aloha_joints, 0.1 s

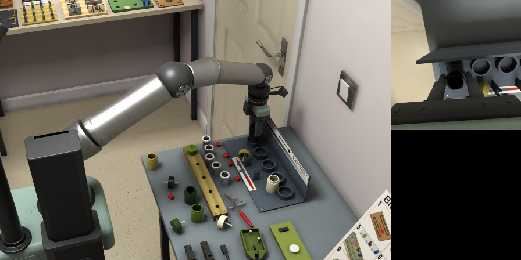R joints 83 60 17 57 -16 64 23, 214 -662 76, 0 0 -100, -100 0 0, 38. Torso joints 513. Base. Camera -1084 -27 1241, 74 -24 -63, -30 -95 1
[1.452, 1.048, 0.298, 1.003, -0.286, 1.125, 0.397, 0.35, 0.513, 0.000, 0.000, 0.000]

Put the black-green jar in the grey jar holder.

[1.449, 1.055, 0.296, 1.003, -0.286, 1.117, 0.399, 0.33, 0.513, 0.000, 0.000, 0.000]
